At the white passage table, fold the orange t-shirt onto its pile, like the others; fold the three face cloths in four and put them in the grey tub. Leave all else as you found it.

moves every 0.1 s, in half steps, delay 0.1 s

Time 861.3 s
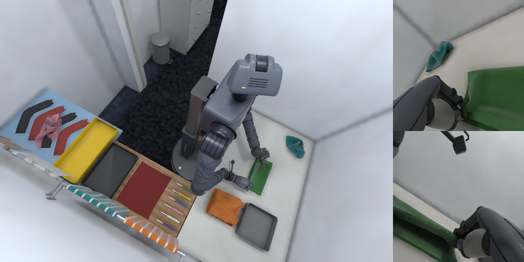C568 R635818276568570476562428469000t515543624i522551626m503549626r487547621l472549609e535750265 L664819326507600501402507481000t516462624i522448626m504452626r487453622l472451610e614757398

R498508499 L499510502
R498508499 L499512502
R500506500 L499510502
R500506500 L499508502
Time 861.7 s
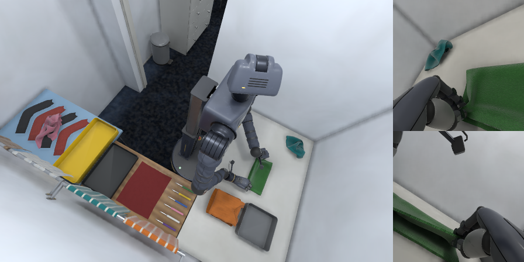C568 R635820276568570476562428469000t515543624i522551626m503549626r487547621l472549609e535751266 L663821327507600501402507481000t516462624i522448626m504452626r487453622l472451610e614757398

L499506502
hold
hold
R497500501i495472485m502486492 Lt505456474i496526486m502514491
R495500502t505532482i497481490m502493495r500505501l499504500 Lt503467484i497517492m501506495r500495500l499495500
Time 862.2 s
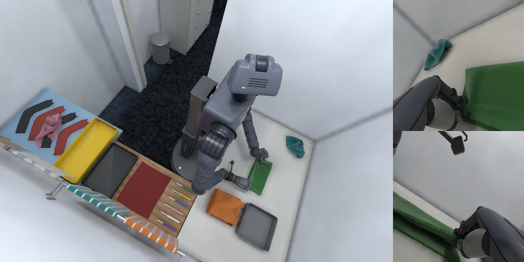C568 R635820276568570476562428469000t515543624i522551626m503549626r487547621l472549609e536751266 L663822327507600501402507481000t516462624i522448626m504452626r487453622l472451610e614757398

R495500502t501507496i499501499m501507499r500512501l499510500 Lt500492496i499498499m500490500r500489500l499488501
R496498500t500488500i499510499m500512499r500513500l500515500 Lt498510500i497486500m501485500r499481500l500478500
R496498500t500483501i499514500m500515500r500515500 Lt497514500i495482500m500485499r500486500l501484500
R495500502t499482501i498511498m500514500r500509500l500508500 L500498500t498516501i497486499m500487499r501490500l501493499
